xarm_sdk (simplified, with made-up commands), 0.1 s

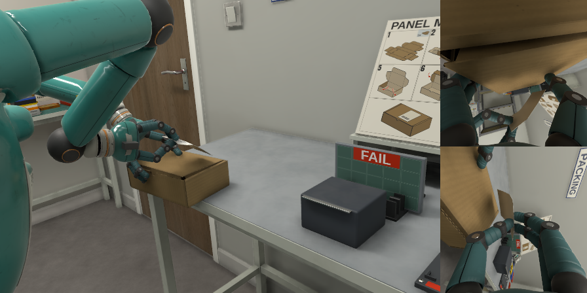R 464 -14 955, 98 -8 -20, 20 -3 98, 0, tips 0 -8 143, 12 7 146, -12 6 145. L 478 75 871, 25 -65 -72, 97 12 23, 106, tips 0 62 145, 12 -61 147, -12 -61 147. Base. Camera 28 -726 1192, 60 74 -31, 75 -65 -9
right.set_servo_cartesian([464.1, -14.3, 955.3, 101.6, -0.6, 85.4])
right.set_gripper_position(0)
right.move_thumb(0.0, -7.6, 143.4)
right.move_index(11.5, 6.6, 145.5)
right.move_middle(-11.5, 6.3, 145.4)
left.set_servo_cartesian([477.7, 75.0, 871.0, 162.5, 41.1, 85.2])
left.set_gripper_position(717)
left.move_thumb(0.0, 62.4, 145.2)
left.move_index(11.5, -61.5, 146.6)
left.move_middle(-11.5, -60.5, 147.0)
base.move(0.0, 0.0, 0.0)

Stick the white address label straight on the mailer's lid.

right.set_servo_cartesian([478.6, -9.7, 954.3, 101.2, -0.3, 85.4])
right.set_gripper_position(1)
right.move_thumb(0.0, -4.1, 142.2)
right.move_index(11.5, 2.9, 144.2)
right.move_middle(-11.5, 2.7, 144.0)
left.set_servo_cartesian([491.5, 76.0, 865.9, 163.9, 40.9, 85.2])
left.set_gripper_position(714)
left.move_thumb(0.0, 62.3, 145.9)
left.move_index(11.5, -61.2, 146.7)
left.move_middle(-11.5, -60.9, 146.9)
